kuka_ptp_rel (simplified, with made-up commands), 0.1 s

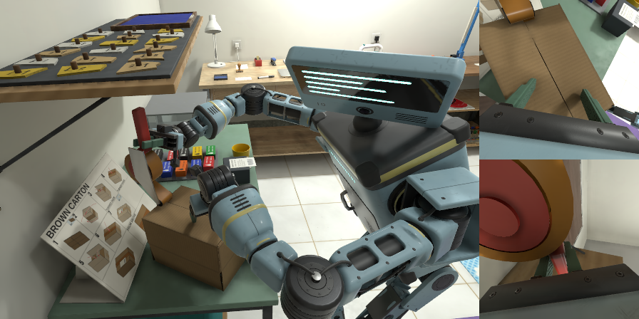R joints 128 39 -110 78 69 33 34, 711 -120 400, 55 78 30, -82 58 0, 22. L joints 113 24 -77 93 -88 71 -6, 540 -13 210, 12 -51 -85, -96 -27 3, 87. Torso joints 407. Base. Camera 528 688 802, -10 -85 -51, -99 14 -4

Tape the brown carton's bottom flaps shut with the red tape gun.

R: PTP_REL {A1 0.01, A2 0.11, A3 -0.02, A4 0.07, A5 -0.03, A6 0.06, A7 0.03}
R: GRIP(0.0)
L: PTP_REL {A1 -1.55, A2 -0.07, A3 1.91, A4 -3.63, A5 3.87, A6 0.86, A7 -7.68}
L: GRIP(54.0)
